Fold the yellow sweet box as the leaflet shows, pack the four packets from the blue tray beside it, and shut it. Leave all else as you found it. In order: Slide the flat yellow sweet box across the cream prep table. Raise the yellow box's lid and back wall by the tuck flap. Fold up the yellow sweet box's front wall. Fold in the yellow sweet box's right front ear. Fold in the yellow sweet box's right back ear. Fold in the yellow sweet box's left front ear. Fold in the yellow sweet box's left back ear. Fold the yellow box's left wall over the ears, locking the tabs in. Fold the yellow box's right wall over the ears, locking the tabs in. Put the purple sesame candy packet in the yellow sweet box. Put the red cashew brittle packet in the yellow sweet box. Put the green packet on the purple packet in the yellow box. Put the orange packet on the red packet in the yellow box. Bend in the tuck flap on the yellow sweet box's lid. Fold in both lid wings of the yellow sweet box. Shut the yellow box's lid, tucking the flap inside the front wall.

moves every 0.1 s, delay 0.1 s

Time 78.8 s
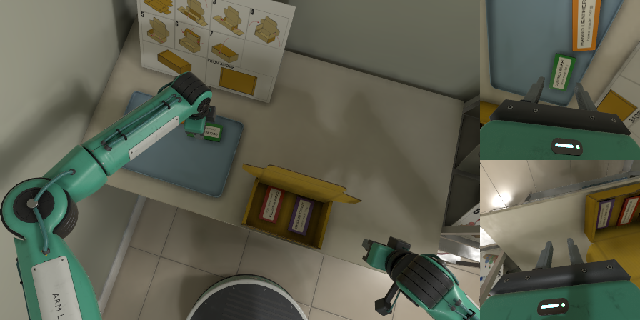C577 R584716245498597526405490529030e650697172 L476733328501600499518501598063e419649259

L502506499501501500500
hold
hold
hold
hold
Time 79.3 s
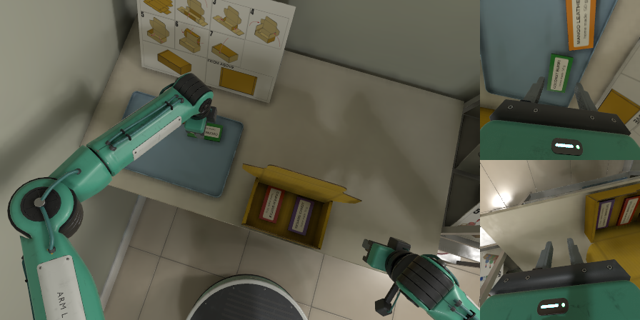C577 R584716244498597526405490529030e650697172 L476735328501600500519500598063e420650259

hold
L501498498
hold
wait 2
L499507498
L498516497500500501503
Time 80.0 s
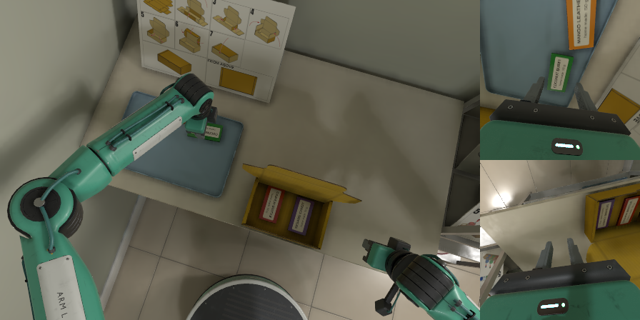C577 R584715244498597526405490529030e650697172 L477736327501600500519500598063e420651259

L499524496
L499526497
L500518498e508507502
L500509499501500500482e506503502
L500502499
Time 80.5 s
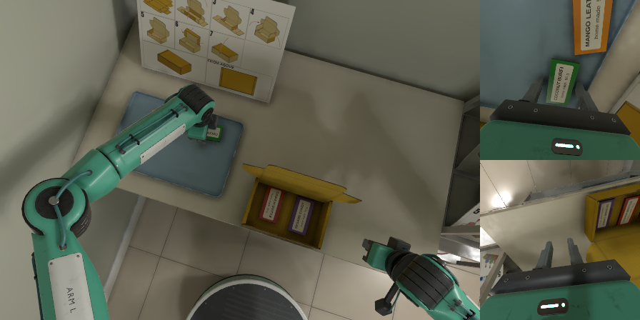C577 R584715245498597526405490529030e650697172 L476747327500600500520500598062e422655260

hold
hold
L500501499500500500490
hold
L500499499
L500491499
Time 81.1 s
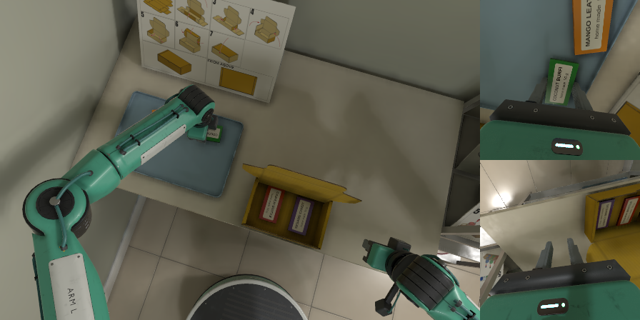C577 R584715244498597526405490529030e650697172 L476747327500600500519500598051e422655260

L500480498500499500500
L500471492500493500500
L500468480500485500500
L501470456500477500500e473480489
L505475432500472500500e464481482
